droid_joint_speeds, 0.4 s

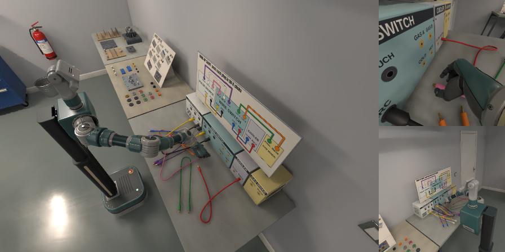R joints 88 42 -124 69 -137 62 -23, 700 -399 897, 55 -3 -84, 0 -100 4, 19, tips 15 23 124, 15 70 126, 6 43 74, -10 40 66, -21 39 59. Torso joints 743. Base. Camera 259 -932 1979, 31 57 -76, 88 -48 1

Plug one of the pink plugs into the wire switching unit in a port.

[-0.13, -0.08, 0.01, -0.12, -0.01, -0.01, 0.10, 0.93, 0.001, 0.013, -0.003, 0.001, -0.010, -0.002, 0.000, 0.000, 0.000, 0.000, 0.000, 0.000, 0.000, 0.000, 0.000, 0.000, 0.000, 0.000, 0.000]
